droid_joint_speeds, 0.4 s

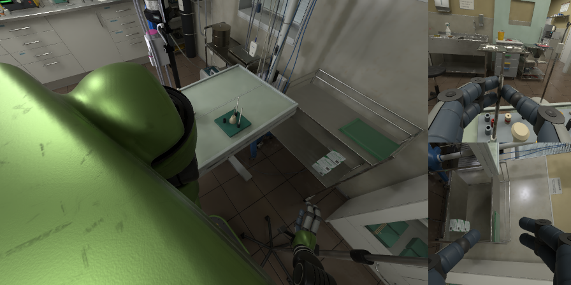R joints -25 -35 144 0 -68 1, 407 -72 127, 90 40 -17, 16 7 99, 49, tips 0 -34 145, 12 33 146, -12 33 146. L joints 69 -21 145 -67 -68 143, -51 527 264, -97 20 -11, 21 98 -1, 1, tips 0 9 146, 12 -9 147, -12 -9 147. Torso joints 585. Base. Head 52 57. Camera 74 55 742, 34 43 -83, 79 -62 0

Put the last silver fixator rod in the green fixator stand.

[0.00, 0.00, 0.00, 0.00, 0.00, 0.00, 0.61, 0.000, 0.000, 0.000, 0.000, 0.000, 0.000, 0.000, 0.000, 0.000, -0.94, -0.02, -0.01, -0.25, -0.28, 0.15, 1.00, 0.000, 0.000, 0.000, 0.000, 0.000, 0.000, 0.000, 0.000, 0.000, 0.000, 0.000, 0.000, 0.000, 0.00, 0.00]
